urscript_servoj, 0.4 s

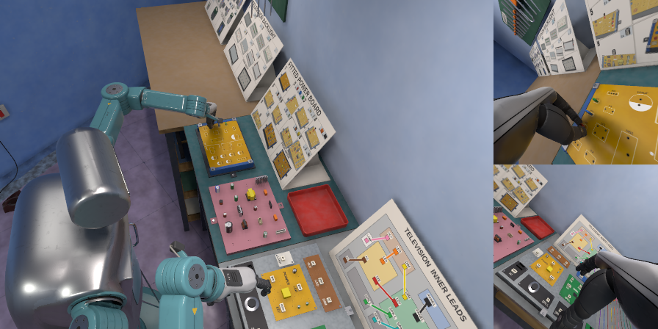R joints 137 65 -73 130 98 -102 65, 404 -252 1120, 0 0 -100, 100 0 0, 96, tips 15 -12 123, 21 106 124, 4 106 125. L joints 93 80 -79 109 48 -92 90, 506 521 899, 3 5 -100, -46 -89 -6, 0, tips 15 -36 124, 16 -57 126, 7 -45 63. Torso joints 195. Base. Camera 318 -536 1916, 20 61 -76, 96 -28 3
servoj([2.3938, 1.1366, -1.2706, 2.2669, 1.7133, -1.7758, 1.1406]) # right
rq_move(0) # right
set_thumb([0.015, -0.012, 0.123]) # right
set_index([0.021, 0.106, 0.124]) # right
set_middle([0.004, 0.106, 0.125]) # right
servoj([1.6168, 1.4003, -1.3718, 1.9035, 0.8381, -1.6038, 1.5724]) # left
rq_move(255) # left
set_thumb([0.015, -0.036, 0.124]) # left
set_index([0.016, -0.057, 0.126]) # left
set_middle([0.007, -0.045, 0.063]) # left
set_torso([0.195])
set_base([0.000, 0.000, 0.0000])

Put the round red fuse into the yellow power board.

servoj([1.6148, 1.4007, -1.3727, 1.9035, 0.8370, -1.6013, 1.5733]) # left
rq_move(244) # left
set_thumb([0.015, -0.033, 0.125]) # left
set_index([0.016, -0.060, 0.126]) # left
set_middle([0.007, -0.045, 0.062]) # left
